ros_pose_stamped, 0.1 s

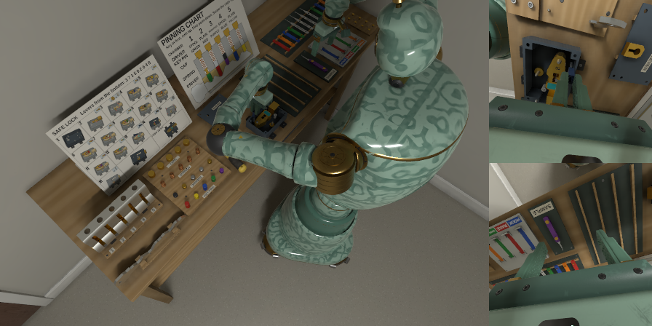R 370 -306 1048, 0 0 -100, 17 99 0, 83. L 426 36 943, -1 0 -100, 100 -2 -1, 9. Base. Camera 28 653 1950, 25 -37 -89, -78 -63 4
right_pose: {position: {x: 0.3700, y: -0.3055, z: 1.0477}, orientation: {x: -0.086, y: -0.996, z: 0.001, w: 0.001}}
right_gripper: {position: 0.0829}
left_pose: {position: {x: 0.4257, y: 0.0355, z: 0.9430}, orientation: {x: -0.715, y: -0.700, z: 0.005, w: 0.003}}
left_gripper: {position: 0.0094}
base: {forward: 0.0000, left: 0.0000, turn_left: 0.000}

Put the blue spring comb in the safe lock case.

left_pose: {position: {x: 0.4262, y: 0.0354, z: 0.9396}, orientation: {x: -0.711, y: -0.703, z: 0.006, w: 0.008}}
left_gripper: {position: 0.0069}
